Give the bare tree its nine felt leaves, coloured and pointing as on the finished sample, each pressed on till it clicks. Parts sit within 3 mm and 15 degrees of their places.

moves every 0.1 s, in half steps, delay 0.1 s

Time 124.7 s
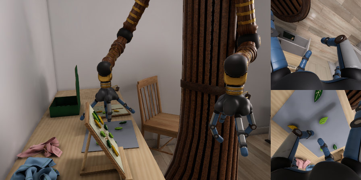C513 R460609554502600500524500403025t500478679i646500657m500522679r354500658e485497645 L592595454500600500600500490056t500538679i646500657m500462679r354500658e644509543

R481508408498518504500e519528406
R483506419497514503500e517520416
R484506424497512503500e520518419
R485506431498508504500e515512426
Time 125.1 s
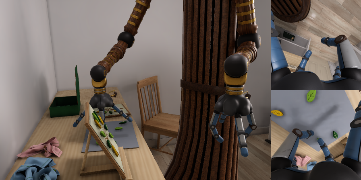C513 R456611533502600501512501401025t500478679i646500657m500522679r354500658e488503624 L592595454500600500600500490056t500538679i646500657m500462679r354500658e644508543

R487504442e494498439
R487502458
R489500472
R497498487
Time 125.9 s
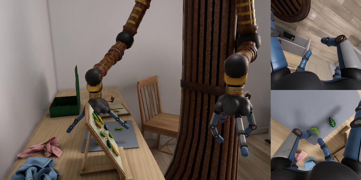C513 R452612518501600500508500400025t500478679i646500657m500522679r354500657e487502608 L592595454500600500600500490056t500538679i646500657m500462679r354500658e644508543

hold
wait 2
R500498503
hold
hold
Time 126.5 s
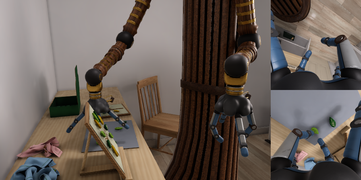C513 R452612518500600500508500400025t500478679i646500657m500522679r354500657e487502608 L592595454500600500600500490056t500538679i646500657m500462679r354500658e644508543

hold
Rt500495500m500505500
Rt500489500m500511500
Rt500486500m500514500
Rt500490500
hold
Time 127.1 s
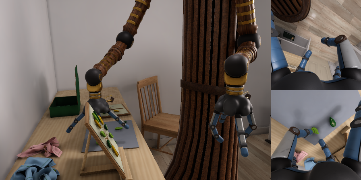C513 R452612518500600500508500400043t500468679i646500657m500531678r354500657e486502608 L592595454500600500600500490056t500538679i646500657m500462679r354500658e644508543

hold
R501504502
R500512503
R498520504498498501500
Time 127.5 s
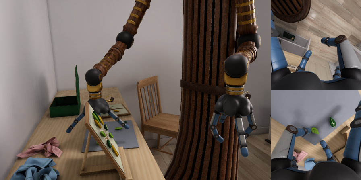C513 R452613518500600500508500400054t500463679i646500657m500537679r354500657e486502608 L592595454500600500600500490056t500538679i646500657m500462679r354500658e644508543

R498528504
R500530503
R500528503500498500500
R501524502
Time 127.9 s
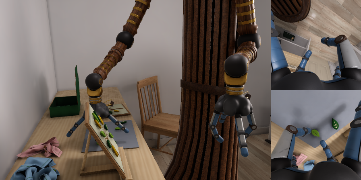C513 R451619518500600500509500400054t500463679i646500657m500537679r354500657e487502605 L592595454500600500600500490056t500538679i646500657m500462679r354500658e644508543

R501518502
R500514503
R501510502
R501504502
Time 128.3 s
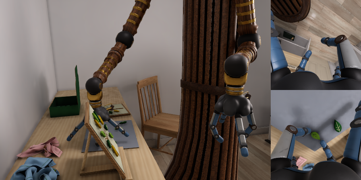C513 R451624518500600500510500400054t500463679i646500657m500537679r354500657e486502602 L592595454500600500600500490056t500538679i646500657m500462679r354500658e644508543

hold
hold
R501500502
hold
hold
